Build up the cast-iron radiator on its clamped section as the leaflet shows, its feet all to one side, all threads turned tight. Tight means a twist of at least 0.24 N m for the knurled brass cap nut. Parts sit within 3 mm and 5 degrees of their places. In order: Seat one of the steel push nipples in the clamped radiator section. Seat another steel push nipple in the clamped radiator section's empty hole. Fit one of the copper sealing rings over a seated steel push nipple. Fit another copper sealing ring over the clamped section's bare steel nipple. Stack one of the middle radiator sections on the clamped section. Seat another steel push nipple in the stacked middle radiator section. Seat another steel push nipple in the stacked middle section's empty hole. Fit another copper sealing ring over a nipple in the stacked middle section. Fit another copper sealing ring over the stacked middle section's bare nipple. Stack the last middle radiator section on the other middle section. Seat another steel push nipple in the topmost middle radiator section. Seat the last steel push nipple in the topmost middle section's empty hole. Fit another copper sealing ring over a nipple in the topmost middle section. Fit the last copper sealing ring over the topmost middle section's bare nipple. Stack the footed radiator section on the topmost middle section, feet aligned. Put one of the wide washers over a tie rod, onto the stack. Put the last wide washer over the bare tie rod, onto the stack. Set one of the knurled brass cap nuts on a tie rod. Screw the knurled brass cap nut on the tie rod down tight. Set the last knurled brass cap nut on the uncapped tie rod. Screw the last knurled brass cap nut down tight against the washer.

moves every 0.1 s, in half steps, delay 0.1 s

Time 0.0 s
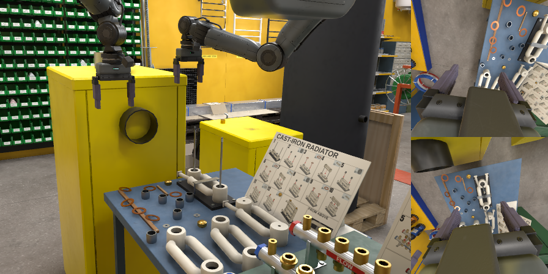C515 R485542619500600500585500553094e560512576 L433552530500600500585500552094e416454465

hold
B499500497
B497501488
B495503476
B492505464
B490506454
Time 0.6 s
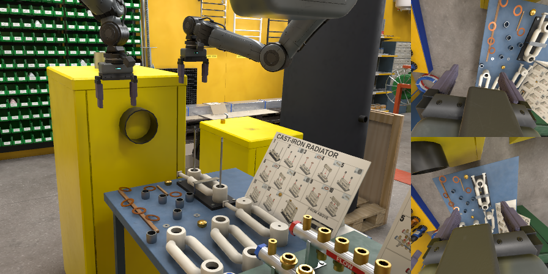C515 R491542621500600500588500548094e563512574 L434552534500600500588500548094e415454469

B488507445
B487508437
B485509431
B484510427
B484510425
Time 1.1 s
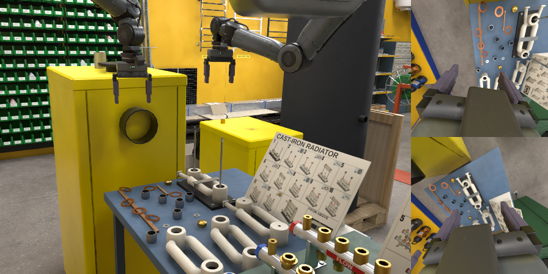C515 R519542624500600500596500526094e578512563 L444552554500600500596500526094e410454493

B484510425
B484510426
B485510429
B486509435
B488507442
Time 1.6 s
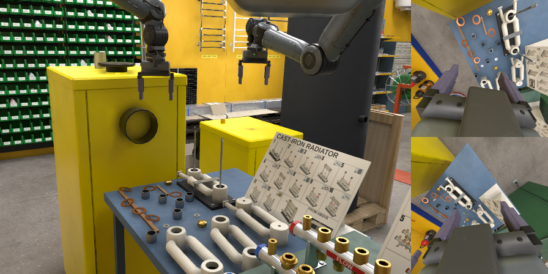C515 R553542620500600500600500498094e592512544 L461552573500600500600500498094e411454524

B490506451
B492505461
B493504472
B496502484
hold
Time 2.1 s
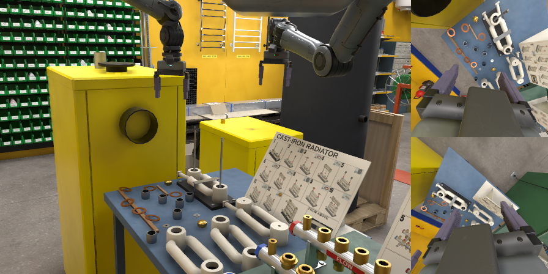C515 R571542613500600500599500483094e598512531 L472552581500600500598500483094e417454543

hold
hold
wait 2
R500502500 L500502500
R500510500e500510500 L500510500e500510500
R500526500e500526500 L500524500e500526500
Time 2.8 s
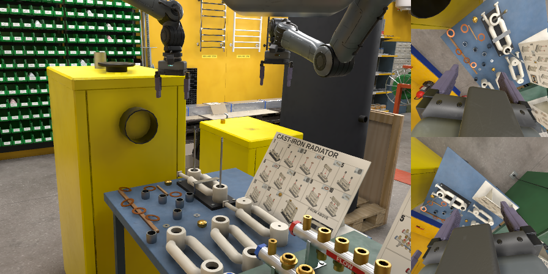C515 R571542613500600500598500482094e598512531 L473553582500600500598500482094e417454544

R499540498e500538500 L499540498e500538500
R500548500e499542498 L500550500e501544502
R500550500e499542498 L500550500e502544501
R500544500e499540498 L500542500e500540500
R500538500e500538500 L500536500e500538500
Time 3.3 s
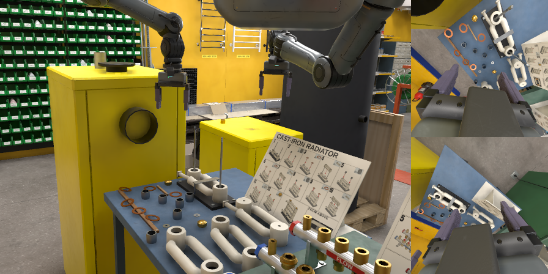C515 R571553613500600500598500482094e598522530 L473564582500600500598500482094e417465544

R500534500e500538500 L501536502e500538500
R500536500e500538500 L500538500e500538500
R500538500e500538500 L500538500e500538500
R500536500e501538502 L500536500e500538500
R500530500e501538502 L500530500e499536498
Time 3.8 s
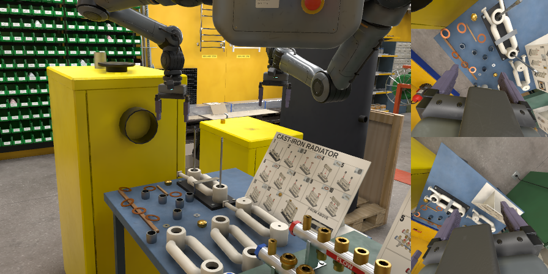C515 R571564613500600500598500482094e598533530 L473574582500600500598500482094e417475544

R500518500e501530504 L500518500e498528499
hold
R501500502
hold
hold
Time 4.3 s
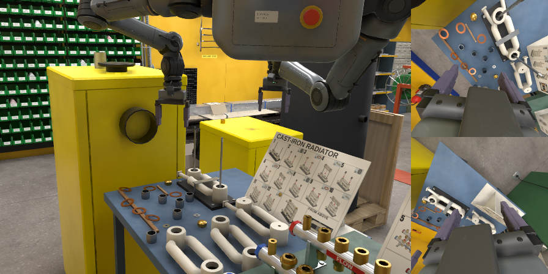C515 R571568613500600500598500482094e598539531 L473578582500600500598500482094e417481544

L500502500
L501496496502500499460
L501486487504502499460
L502496483510504497460
L506530484515508496461
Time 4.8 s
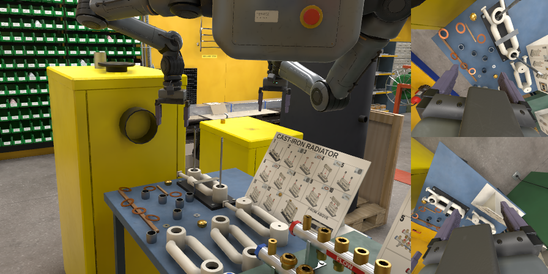C515 R571568613500600500598500482094e598539531 L473577580500600502598500482089e416480542

L510562483521510494500
L514578484527512493500
L514584482531514491500
L513586480530514490500
L511586480530512490500
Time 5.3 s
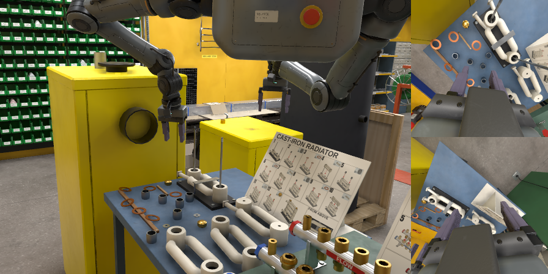C515 R571568613500600500598500482094e598539531 L476593576507597522596499472050e412484534

L512586482532512489500
L514586482532514489500e517556510
L513586480530514488500e528570517
L514584482530514488500e537584515
L513584480530514488500e544592509
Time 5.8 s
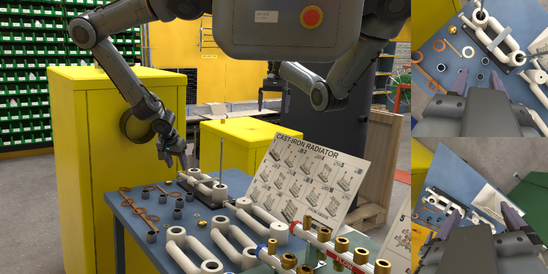C515 R571568613500600500598500482094e598539531 L479617571521586546592499460050e416497534

L514576482526512489500e546588502
L509562487517506493500e541570497
L505542495509504495500
L502520499
L500504500
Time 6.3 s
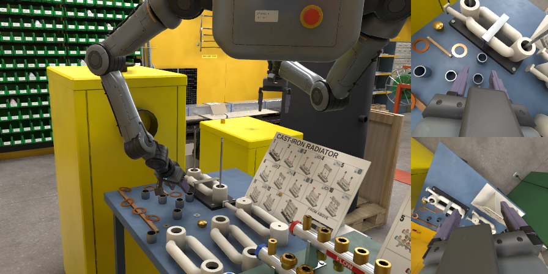C515 R571568613500600500598500482094e598538531 L482635567532574559588500452050e426517535

hold
hold
hold
L502518501501498502500
L504536501
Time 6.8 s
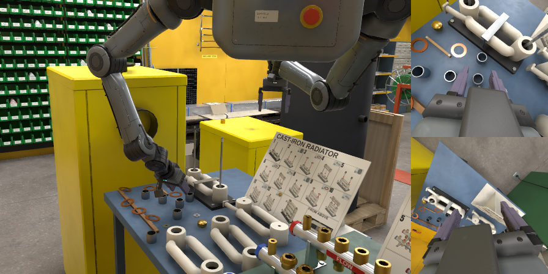C515 R571568613500600500598500482094e598539531 L482636567532574559588500452050e427517535

L506538498
L499530498
L498524499
L500520500
L502512499
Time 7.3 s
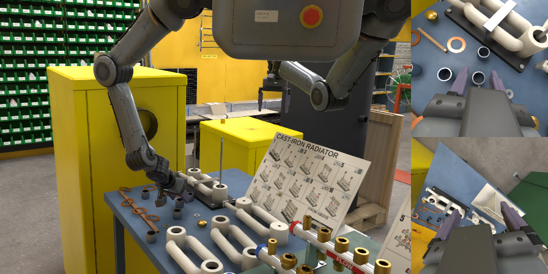C515 R571568613500600500598500482094e598539531 L482645567531574559588500453050e432524534

hold
L498500501
L498500501500500500460
L500500500500500500460
L500500500500500500460
hold
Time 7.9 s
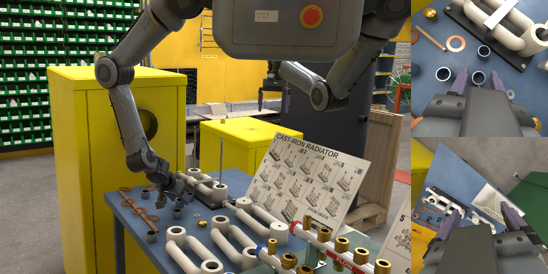C515 R571568613500600500598500482094e598539531 L483646566531574559588500453050e433525534

hold
L500500500500500500460
hold
hold
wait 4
L504470501500502500500e484476511
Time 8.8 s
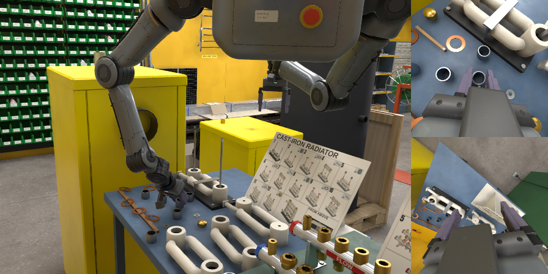C515 R571568613500600500598500482094e598539531 L483646567531574559588500453032e433525534

L509440502500506500500e467452515
L519420507500516500500e459438516
L535410507500524500500e458430512
L544406509500528500500
L544406509499530498500e458428491
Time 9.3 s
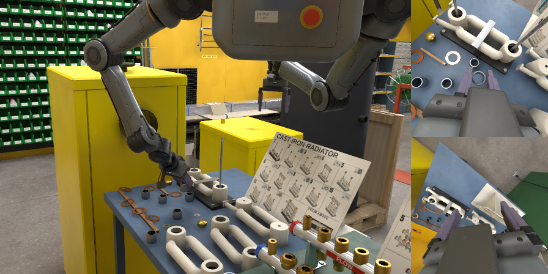C515 R571568613500600500598500482094e598539531 L488627567538575554581501441032e424512537

L542406509499530498500e462434484
L542406509500530500500
L546406510500530500500
L548408509499530498500
L551412511499530498500
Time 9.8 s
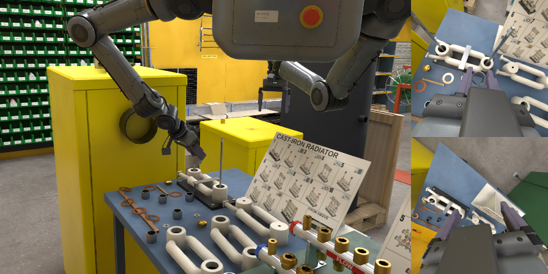C515 R571568613500600500598500482094e598539531 L501601570552575541561501421032e414494534

L555414512500530500500
L560416513500528500500
L560420513500528500500
L553434512498526501500
L544454510498522501500
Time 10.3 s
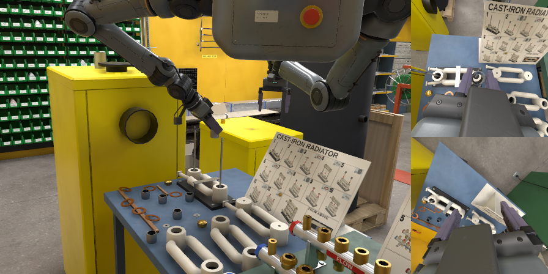C515 R571568613500600500598500482094e598539531 L516578573562575526537501407032e412485534

L531492508499514498500
L516524504499508498500e516510529
L506522500e509504518
L501506502e503504503
Le499502498
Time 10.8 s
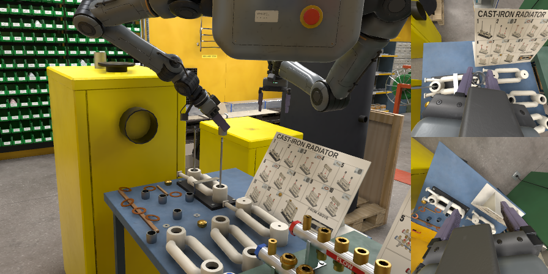C515 R571568613500600500598500482094e598539531 L522577574564574519528500404032e416486540

hold
hold
hold
hold
L500532500
L499568502502498499500
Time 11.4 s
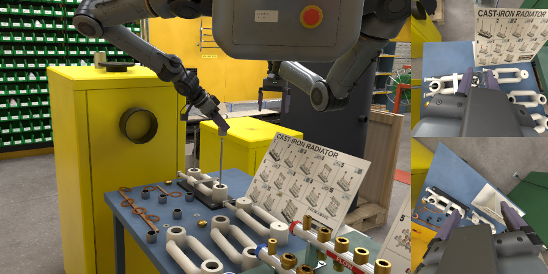C515 R571568613500600500598500482094e598539531 L522578575564574519528500404032e416486540

L500590500
L499598498
L498600501e535550528
L498602501
L498600501
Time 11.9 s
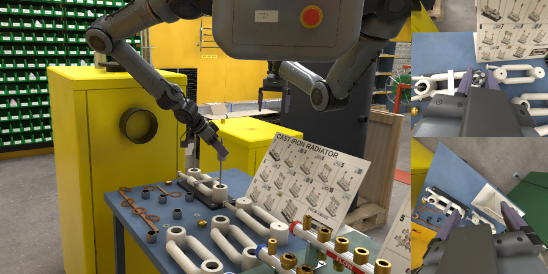C515 R571568613500600500598500482094e598539531 L522604575564574520529501404032e423498547

L499598498
L499580498
L498558501
L498532501
hold
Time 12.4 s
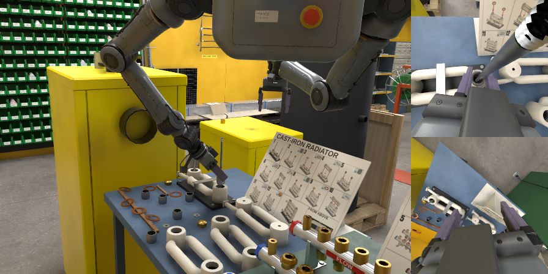C515 R571568613500600500598500482094e598539531 L522626575564574520529501404032e433513549

hold
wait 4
L498502501
L498504501500502500500
L500508500e507500509
L500508500
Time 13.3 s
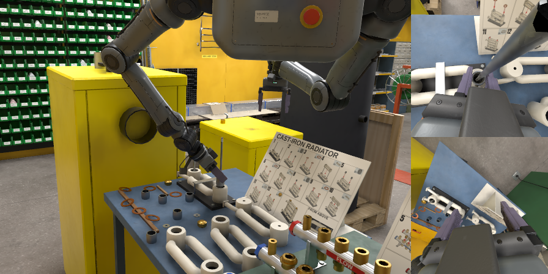C515 R571568613500600500598500482094e598539531 L521627575564574520529501404032e434514549

L500508500
L499510498
L499510498
L500510500
L500510500
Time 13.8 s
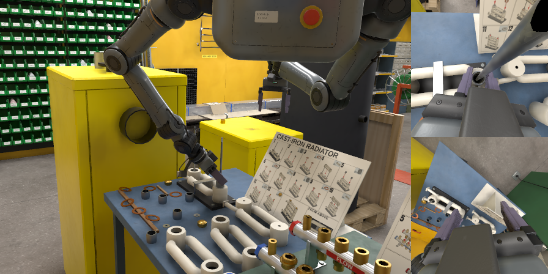C515 R571568613500600500598500482094e598539531 L521630574564574519528501404032e435515550

L500508500
L498506501
hold
hold
L500500500
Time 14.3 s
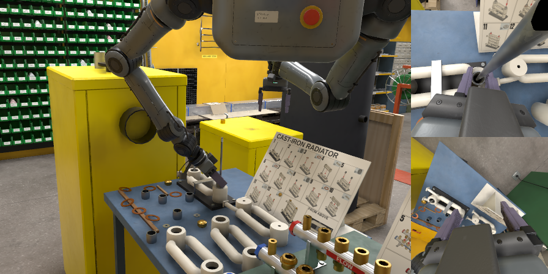C515 R571568613500600500598500482094e598539531 L521632574564574519528501404032e436516550

hold
L500500500500500500513
hold
hold
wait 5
L482482501500496500504
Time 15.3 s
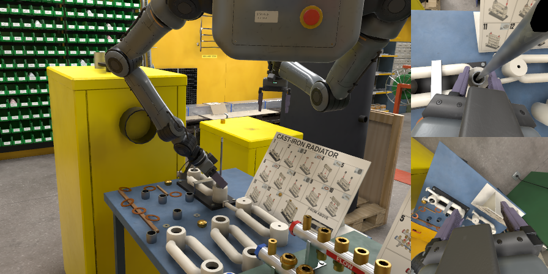C515 R571568613500600500598500482094e598539531 L521632575564574519528501404045e436516550

L459468503500492500500
L430484509501484502500
L413506516500478500500
L405518518499474498500e476490473
L408522519500474500500
